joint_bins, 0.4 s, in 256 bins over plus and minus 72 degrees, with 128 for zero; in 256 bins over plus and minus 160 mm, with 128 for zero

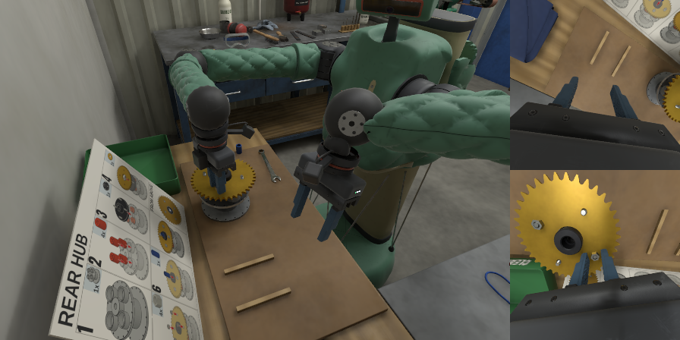R joints 95 14 -80 95 -85 100 -107, 718 152 129, 0 0 -100, -15 99 0, 23. L joints -23 114 37 126 -81 76 59, 626 396 190, 30 5 -95, 16 -99 0, 60. Torso joints 514. Camera 882 673 616, -35 -69 -63, -88 47 -1

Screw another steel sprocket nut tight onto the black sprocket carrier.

127 128 129 128 127 129 87 2 128 128 128 128 128 128 128 139 128
